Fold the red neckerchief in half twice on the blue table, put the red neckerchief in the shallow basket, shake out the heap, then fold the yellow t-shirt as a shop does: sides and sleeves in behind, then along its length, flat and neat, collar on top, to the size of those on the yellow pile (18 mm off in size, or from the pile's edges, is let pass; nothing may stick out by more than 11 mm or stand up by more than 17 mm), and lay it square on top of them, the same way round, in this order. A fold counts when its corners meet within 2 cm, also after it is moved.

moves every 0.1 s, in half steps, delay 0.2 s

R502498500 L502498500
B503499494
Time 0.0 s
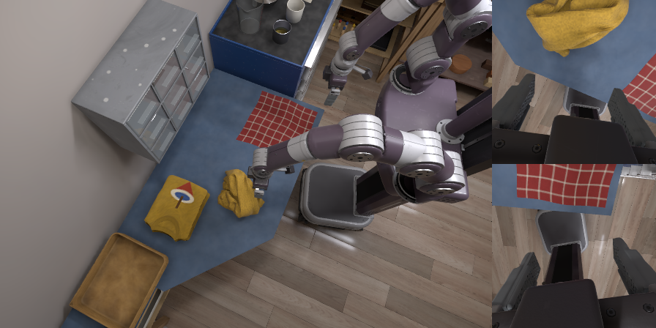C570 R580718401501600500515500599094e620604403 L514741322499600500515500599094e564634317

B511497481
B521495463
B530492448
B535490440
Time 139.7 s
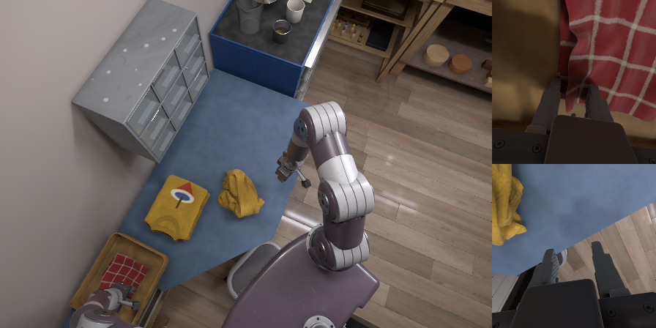C570 R541762334500600500571500571044e544635325 L386795225500600501543499590039e417676216

L504470501
L504476501
L503488500
hold
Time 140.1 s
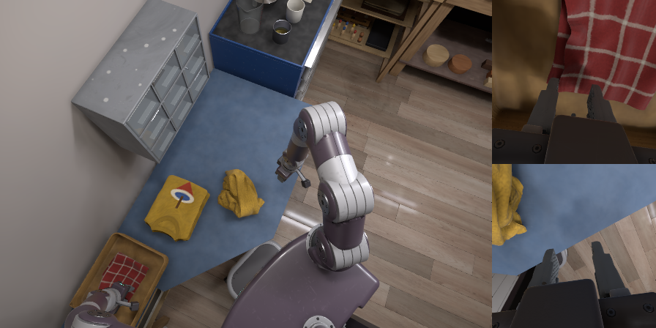C570 R541762334500600500571500571044e544635325 L386790225500600500543500590039e417670217

hold
L499484496500506500511
L496470493500514500523
L493462490500520500500
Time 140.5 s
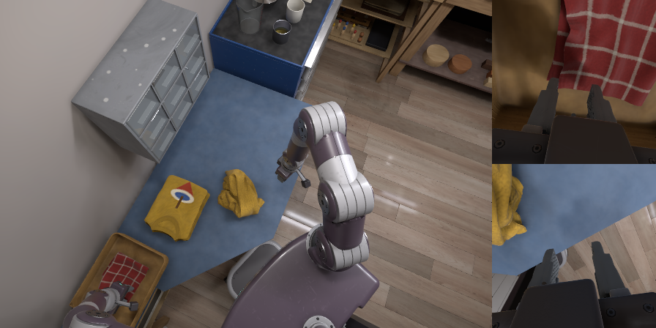C570 R541762334500600500571500571044e544635325 L386789225500600500543500590039e417669217

L490462490500524500508
L489468489500526500500
L489476489500526500505
L487486487500526500500
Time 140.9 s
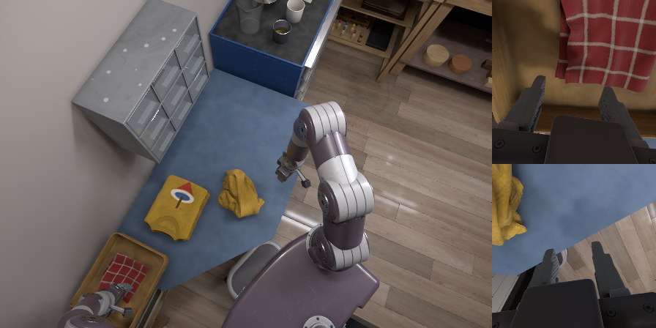C570 R541762334500600500571500571044e544635325 L384781223500600500557500582070e417663215

L487494487501528501505
L489498486504530504500
L487498484506532506504
L487496484507532507500
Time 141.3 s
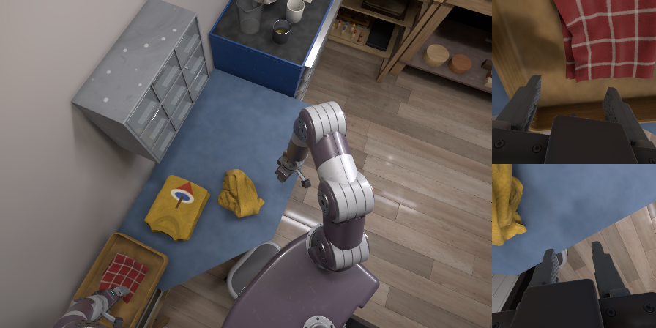C570 R541762334500600500571500571044e544635325 L381779221499600501573500568080e417662212

L486496486509534506504
L484498484511534506500
L484498484513534507500
L484498484513534507500
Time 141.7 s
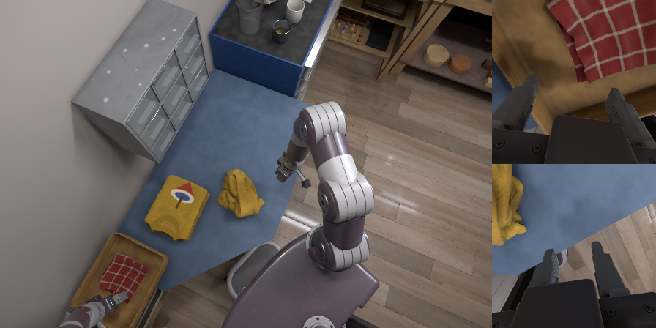C570 R541762334500600500571500571044e544635325 L378779218496600508588500548088e416662207

L487498484514534506505
L489498486514532503500
L486496486514530503500
L487498487513528504500
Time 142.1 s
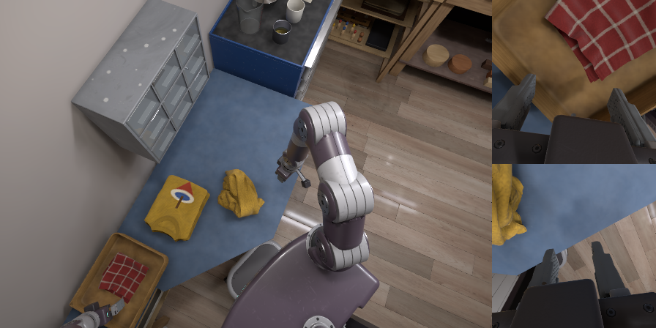C570 R541762334500600500571500571044e544635325 L374779214495598519597500525093e415665200

L490498490511524503500
L493498490510518501500
L496498493508514500500
L499498496504508501500
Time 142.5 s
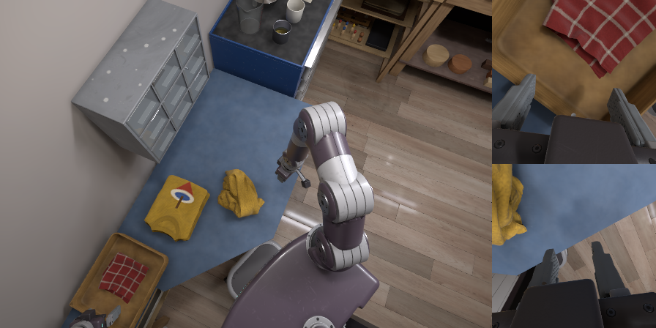C570 R541762334500600500571500571044e544635325 L371779212499596529600500504093e415669195

hold
L503496500500500500500
hold
hold
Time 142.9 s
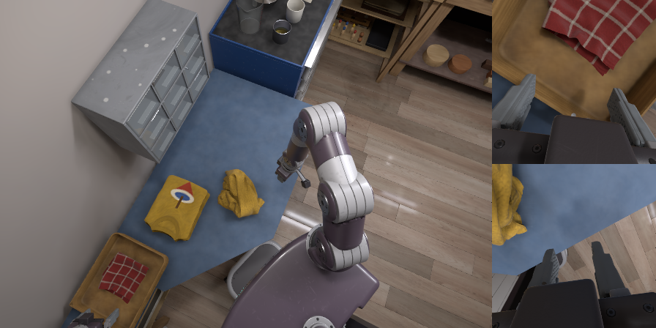C570 R541762334500600500571500571044e544635325 L371779211500595531600500500093e415670194

L500500508500488500494
L501500518497478500486
L503498523497472500500
L502498524497468500491
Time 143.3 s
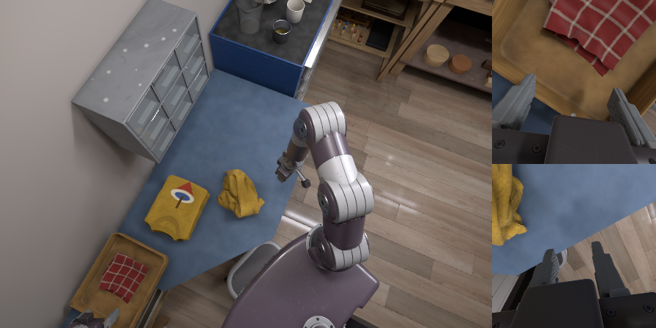C570 R541762334500600500571500571044e544635325 L371779212498595531600500506079e415669196

L502498527497466500500
L502498527496466499490
L500498528496466499500
L502500530497466500490
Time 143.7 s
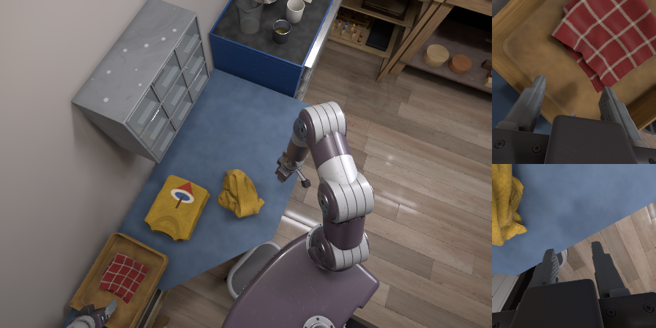C570 R541762334500600500571500571044e544635325 L371779218492596527596500530060e415667201

L502502530497464500500
L500502531499464499491
L499500530499466499500
L499500530497466497491
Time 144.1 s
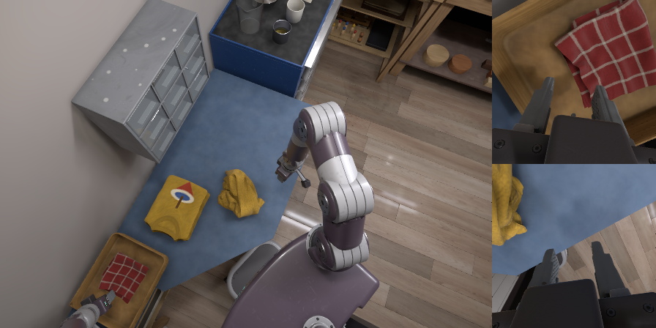C570 R541762334500600500571500571044e544635325 L370780226485597521582500557041e416665208

L499502530497466497500
L499502530499468499491
L500502528499470499500
L499502527499472499494
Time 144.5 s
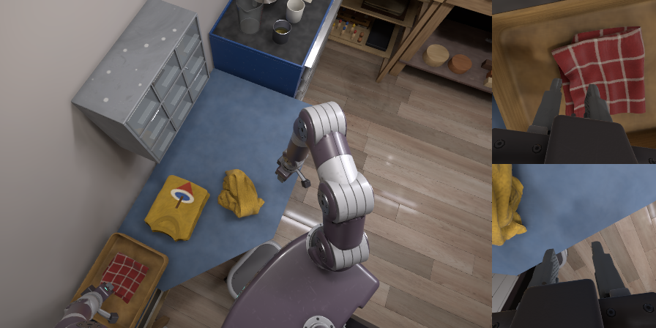C570 R541762334500600500571500571044e544635325 L370780231483597516568500573023e416666215

L499504527499474499500
L497504525499478499495
L497502523499482499500
L497504520500484500500
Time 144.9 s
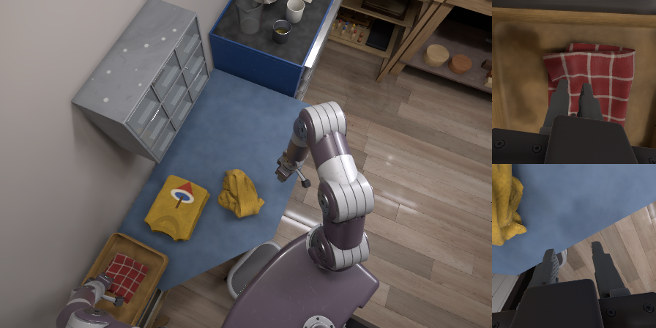C570 R541762334500600500571500571044e544635325 L369781238481598511552500585012e417668220

L496504518500490500500
L496506516500494500497
L497516514
L496528513
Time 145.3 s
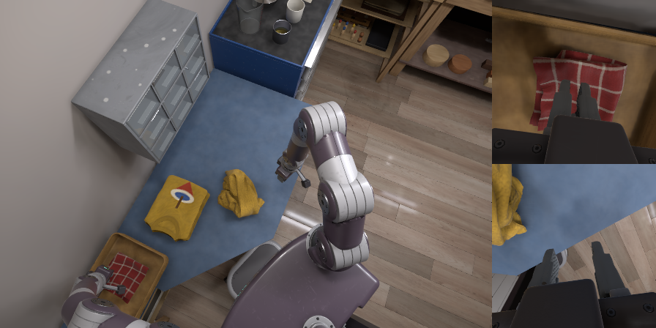C570 R541762334500600500571500571044e544635325 L368783242481598509543500590007e418671224

L494540511
L494546511
L496540510
L499528507500500500503
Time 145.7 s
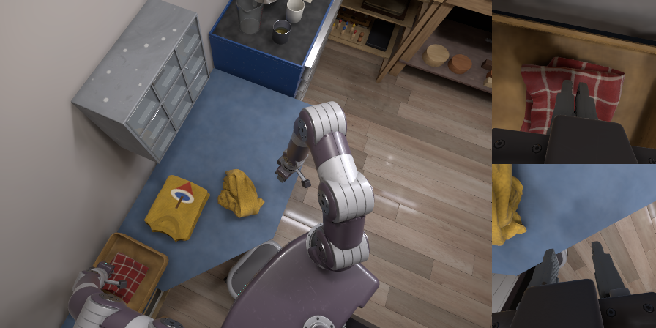C570 R541762334500600500571500571044e544635325 L367790245481598508543500590007e419682225

L500514506500500500503
L500502508501500501497
L501498507
L501498507
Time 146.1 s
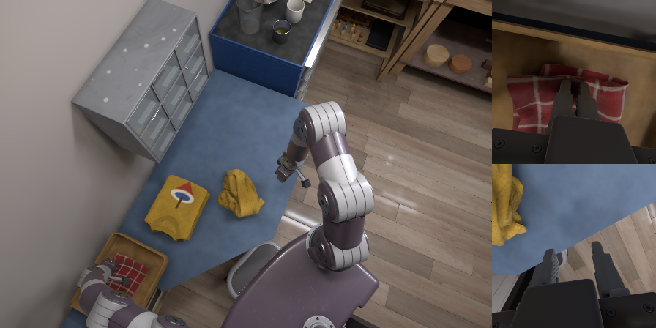C570 R541762334500600500571500571044e544635325 L366796247482598508543500590010e420687226

L501498507500500500507
L503496506
L503498503
L501496501
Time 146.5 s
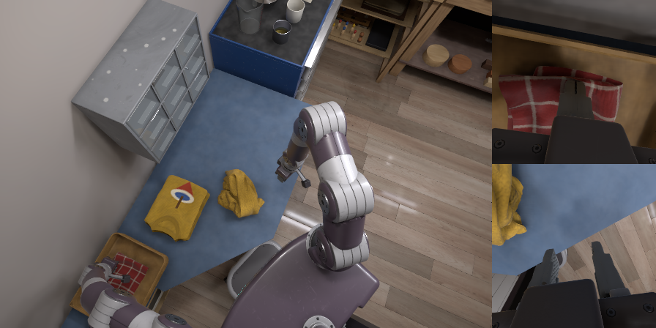C570 R541762334500600500571500571044e544635325 L366796249481598509543500590005e420688226

L501484499
L503472497
L504464493
L506464491500500500505
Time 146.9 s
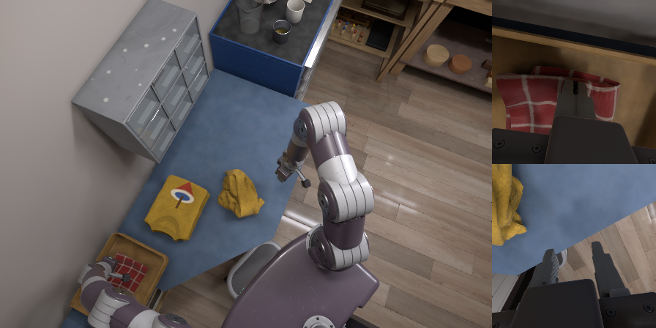C570 R541762334500600500571500571044e544635325 L366793249481598509543500590005e420684227

L511474486500500497500
L518484479499500496514
L524490470499500493500
L530490462497500489517
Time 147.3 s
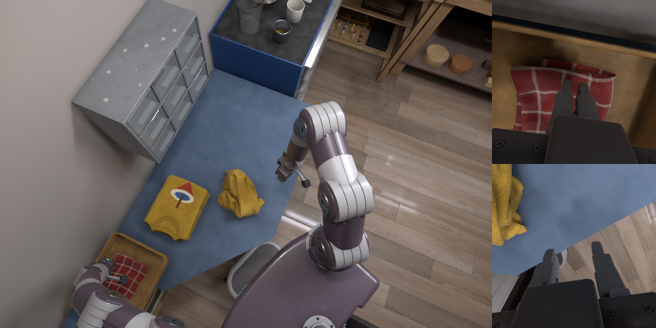C570 R541762334500600500571500571044e544635325 L368788247482598509543500591021e419676226

L535492453496500487500
L538494450494500486516
L541494450494500486500
L539494455494500486510
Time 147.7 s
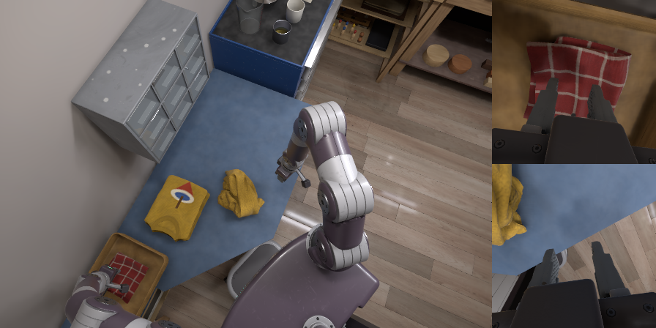C570 R541762334500600500571500571044e544635325 L374786238490599506543499590053e418671222

L534496460496500487500
L525498469497500489500
L515498482
hold
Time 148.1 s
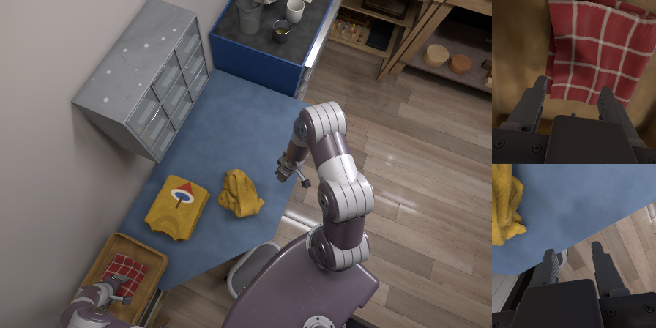C570 R541762334500600500571500571044e544635325 L382785229500600503542497590066e417669218

hold
hold
L506510497
L510522496
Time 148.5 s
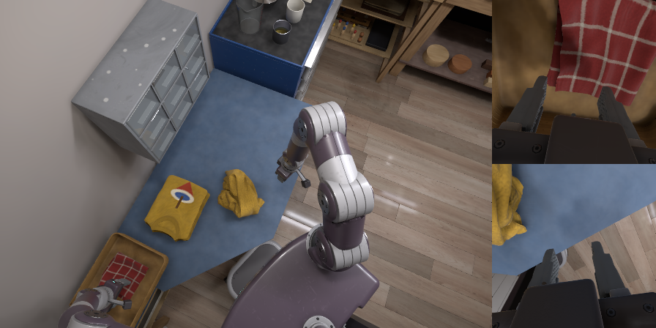C570 R541762334500600500571500571044e544635325 L383786228501600502542497590066e417668217

L511528494
L511528494
L510526496
L507524496
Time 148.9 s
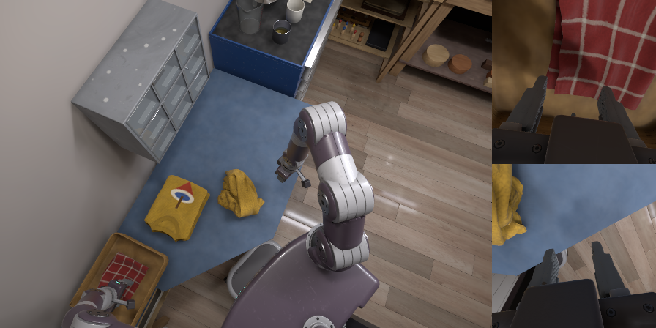C570 R541762334500600500571500571044e544635325 L385791227502600502542497590066e416673217

L506522497
L504518499
L501512499
L501508499
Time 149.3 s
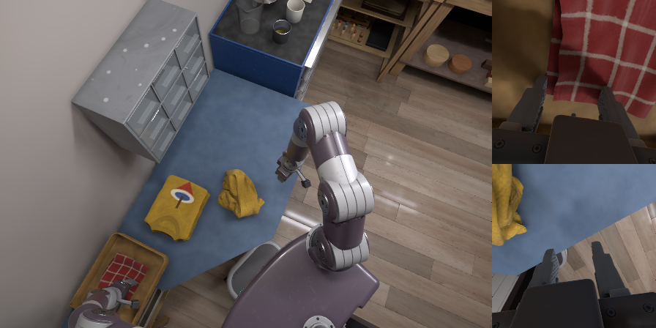C570 R541762334500600500571500571044e544635325 L386797226501600502542497591066e417678217

hold
hold
L501504499500500500497
hold
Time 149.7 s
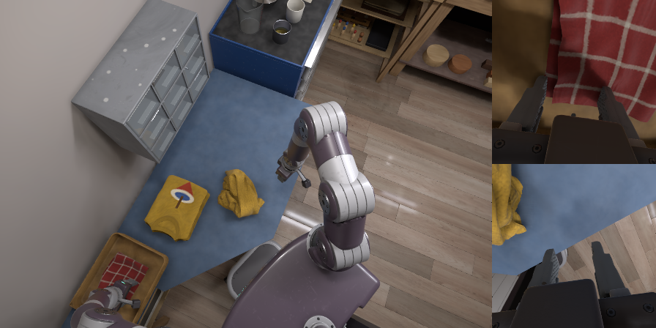C570 R541762334500600500571500571044e544635325 L385797226501600502542498591066e417679217

hold
hold
L501504499501500499497
L500504497501500499508
